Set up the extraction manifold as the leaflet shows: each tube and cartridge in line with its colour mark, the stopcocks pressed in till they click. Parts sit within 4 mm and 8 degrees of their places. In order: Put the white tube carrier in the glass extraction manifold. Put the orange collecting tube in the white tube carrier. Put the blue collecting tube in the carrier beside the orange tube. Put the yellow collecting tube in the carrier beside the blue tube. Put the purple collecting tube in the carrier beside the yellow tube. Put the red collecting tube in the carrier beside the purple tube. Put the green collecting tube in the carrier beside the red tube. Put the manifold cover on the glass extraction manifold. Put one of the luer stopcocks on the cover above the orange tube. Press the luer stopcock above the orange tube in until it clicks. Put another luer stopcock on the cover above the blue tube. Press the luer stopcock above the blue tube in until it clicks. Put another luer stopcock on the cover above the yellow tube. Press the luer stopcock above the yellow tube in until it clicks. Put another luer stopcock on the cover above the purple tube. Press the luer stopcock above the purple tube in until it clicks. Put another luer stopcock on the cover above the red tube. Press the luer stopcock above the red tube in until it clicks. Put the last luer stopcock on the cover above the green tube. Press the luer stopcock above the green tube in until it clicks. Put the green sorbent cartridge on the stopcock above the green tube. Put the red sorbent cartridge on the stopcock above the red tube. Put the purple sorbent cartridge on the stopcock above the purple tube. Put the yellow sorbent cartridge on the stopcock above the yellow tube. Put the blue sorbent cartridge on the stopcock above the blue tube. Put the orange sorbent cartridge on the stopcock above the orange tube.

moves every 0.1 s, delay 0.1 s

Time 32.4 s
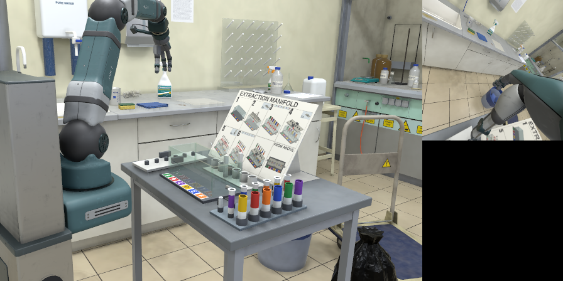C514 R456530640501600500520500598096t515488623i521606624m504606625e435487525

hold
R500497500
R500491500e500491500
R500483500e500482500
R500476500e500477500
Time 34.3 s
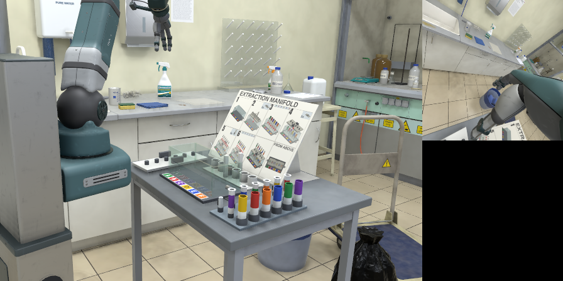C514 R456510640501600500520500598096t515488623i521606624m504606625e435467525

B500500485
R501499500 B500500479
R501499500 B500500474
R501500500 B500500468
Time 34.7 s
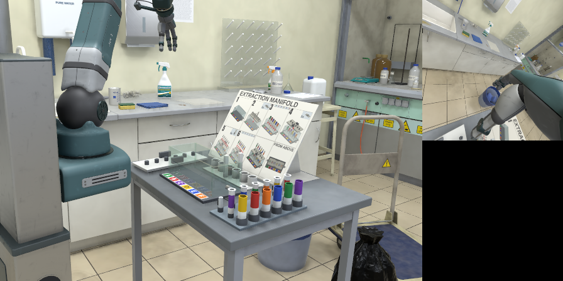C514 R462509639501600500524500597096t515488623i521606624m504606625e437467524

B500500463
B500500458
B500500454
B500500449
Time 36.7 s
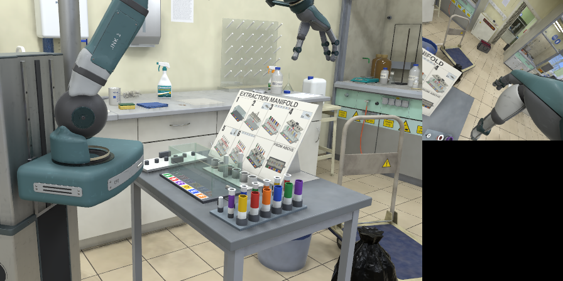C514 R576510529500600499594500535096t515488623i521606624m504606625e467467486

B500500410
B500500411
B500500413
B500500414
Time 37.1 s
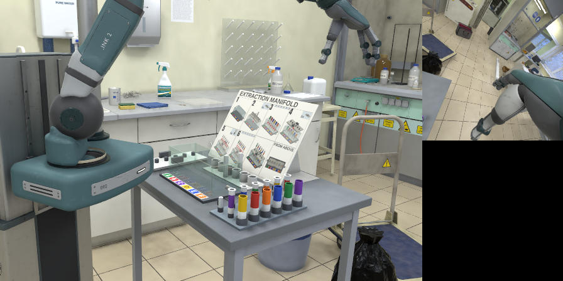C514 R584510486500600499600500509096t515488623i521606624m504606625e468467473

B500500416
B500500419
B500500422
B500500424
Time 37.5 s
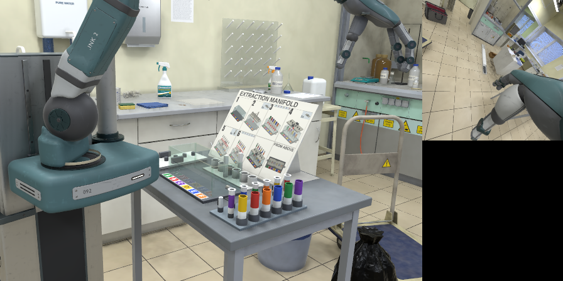C514 R582510445500600499599500485096t515488623i521606624m504606625e466467460

B500500427
B500500431
R500500500 B500500435
B500500439
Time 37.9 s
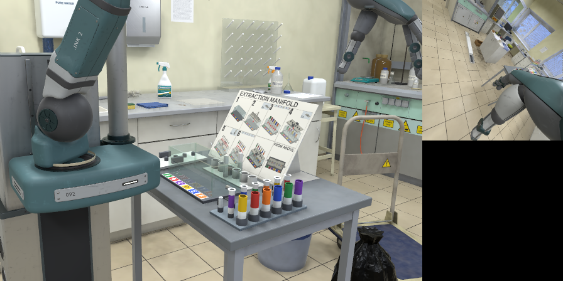C514 R571510410500600499593500464096t515488623i521606624m504606625e461467450

B500500443
B500500448
B500500453
R500499501 B500500458
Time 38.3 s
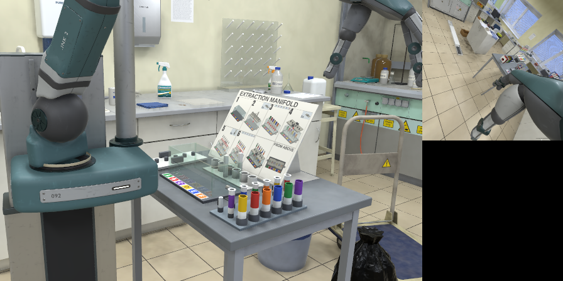C514 R558510385500600499586500449096t515488623i521606624m504606625e456467443

B500500463
B500500467
B500500473
R500500500 B500500479
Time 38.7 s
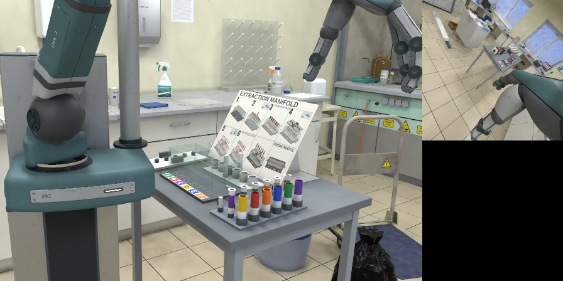C514 R547509370500600499580500440096t515488623i521606624m504606625e452467439

B500500485
R501500501 B500500490
hold
B503500502
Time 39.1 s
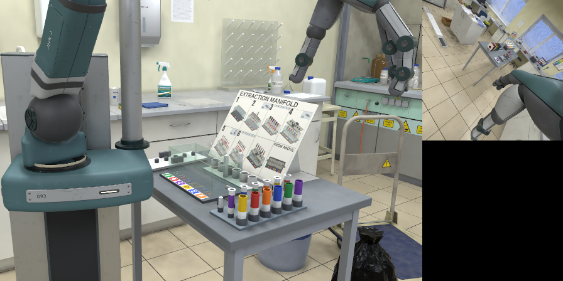C514 R541509364500600500577500436096t515488623i521606624m504606625e450467437

B509500509
B516500518
R500501498 B522501526
B529501533
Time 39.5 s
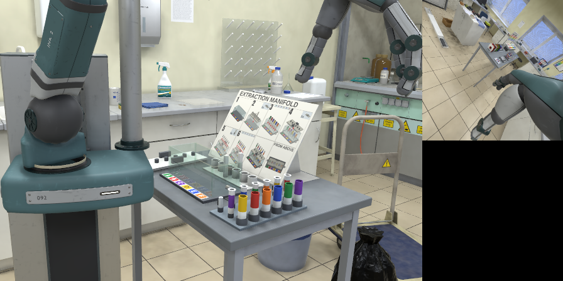C514 R545509364500600499578500437096t515488623i521606624m504606625e452467435

R501500501 B536501538
B542502544
B547502552
B552503556
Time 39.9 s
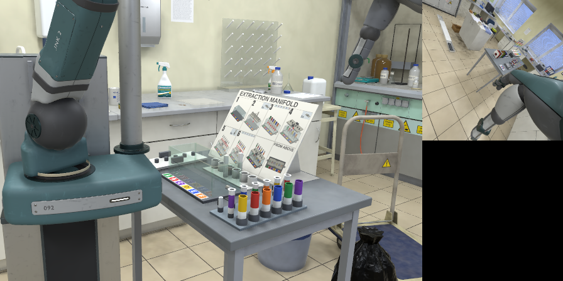C514 R561509365500600500584500446096t515488623i521606624m504606625e461467425

B558503561
B562504566
R501501500 B565504570
B569505574
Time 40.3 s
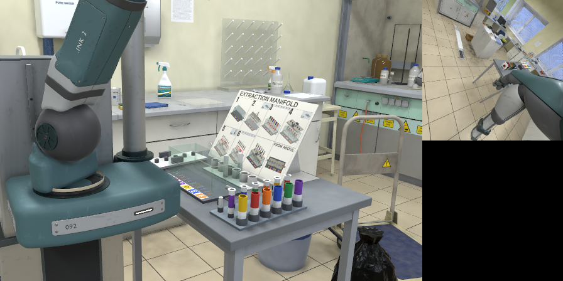C514 R587509370500600500593500462096t515488623i521606624m504606625e477467412

B571505576
B574505579
B575506579
B575506581
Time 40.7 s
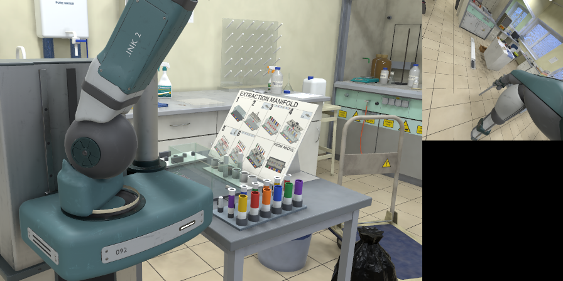C514 R617509384500600500599500484096t515488623i521606624m504606625e501467400

B575506580
B575506579
B574506579
B572506577
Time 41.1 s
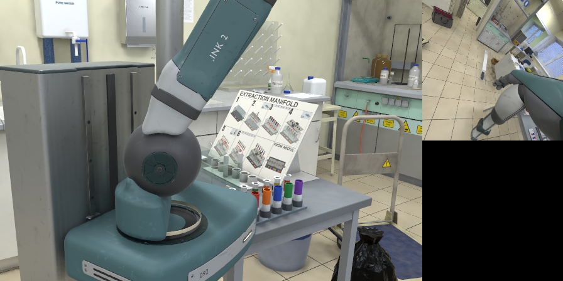C514 R646509405500600500600500508096t515488623i521606624m504606625e529467393

B569505573
B567505570
B563505566
B559504563
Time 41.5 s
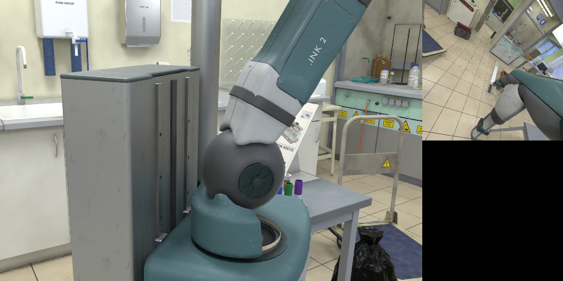C514 R667510430500600500596500530096t515488623i521606624m504606625e556467393

B554504556
R499499500 B549503551
B544503545
B538502538
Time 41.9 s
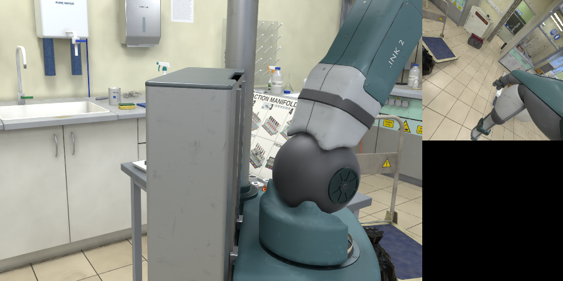C514 R680509453500600500589500546096t515488623i521606624m504606625e577467397

B531502531
R499499499 B524502523
B518501516
R500499499 B511501508
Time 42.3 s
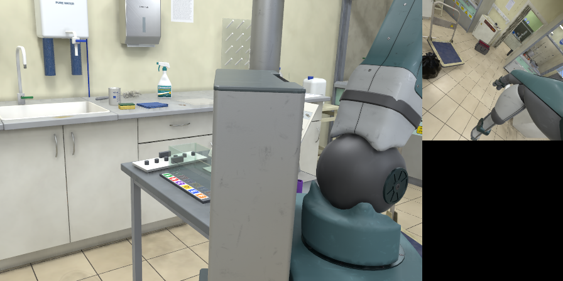C514 R685510468500600499583500555096t515488623i521606624m504606625e589467401

R500500499 B505501504
B501501508
B499501520
B499501535
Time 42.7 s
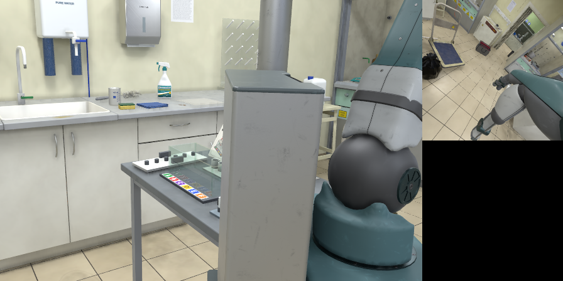C514 R687509470500600499583500556096t515488623i521606624m504606625e592467402

R499500501 B500501549
R499500501 B500501559
R500500501 B500501566
B500501573
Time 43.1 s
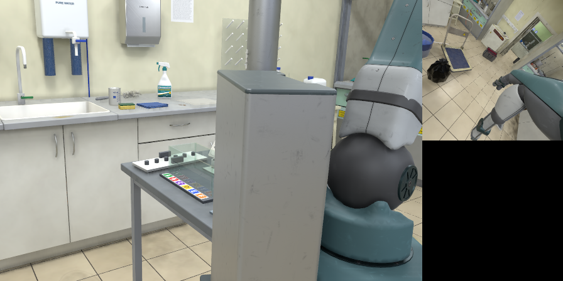C514 R674510487500600500575500566096t515488623i521606624m504606625e589467407

B500501577
R499500500 B499501579
B499501578
B499501576
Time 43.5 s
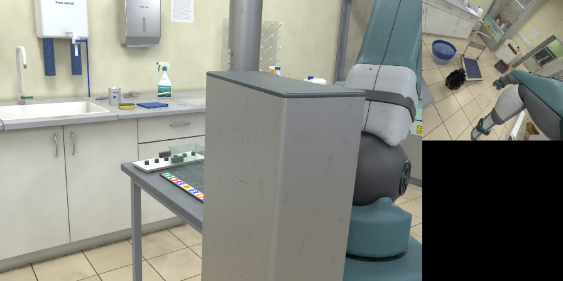C514 R648510513500600500558500581096t515488623i521606624m504606625e582467416

B499501569
R501500500 B499501561
B499501552
B499501540
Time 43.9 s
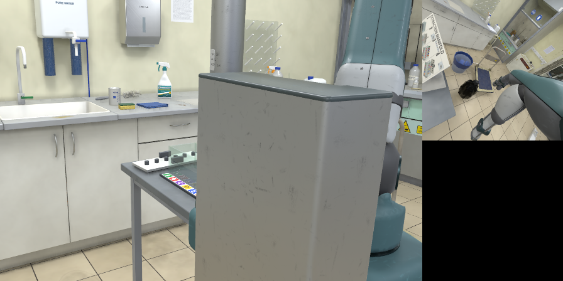C514 R618509531500600500541500591096t515488623i521606624m504606625e574467423

R501500500 B499501527
R502500499 B499501513
R502500499
hold
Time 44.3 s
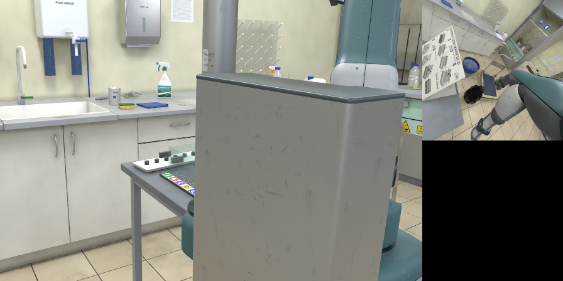C514 R605509537501600500533500595096t515488623i521606624m504606625e570467426

hold
hold
B500500500
Ri499500500m500490500
